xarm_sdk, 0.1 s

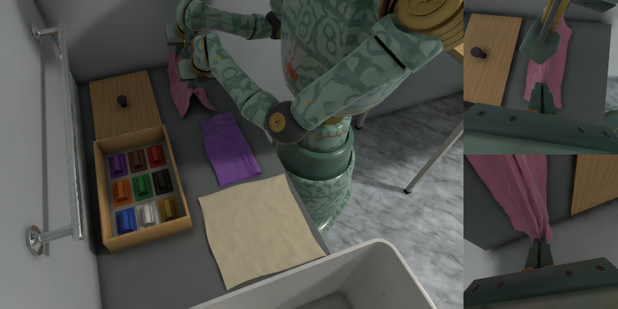R 378 -359 99, 18 -48 -86, 98 -4 22, 2. L 385 -183 99, 17 -48 -86, -98 4 -21, 2. Base. Camera 540 583 782, -21 -55 -81, -94 35 -1
right.set_servo_cartesian([377.7, -358.8, 99.5, 165.8, 27.3, 81.3])
right.set_gripper_position(18)
left.set_servo_cartesian([384.7, -183.3, 98.8, -166.2, -27.2, -98.7])
left.set_gripper_position(19)
base.move(0.0, 0.0, 0.0)

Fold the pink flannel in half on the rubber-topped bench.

right.set_servo_cartesian([401.2, -357.3, 118.7, 160.0, 26.8, 78.6])
right.set_gripper_position(0)
left.set_servo_cartesian([408.9, -180.0, 118.1, -160.4, -26.2, -101.4])
left.set_gripper_position(0)
base.move(0.1, 0.0, 0.0)
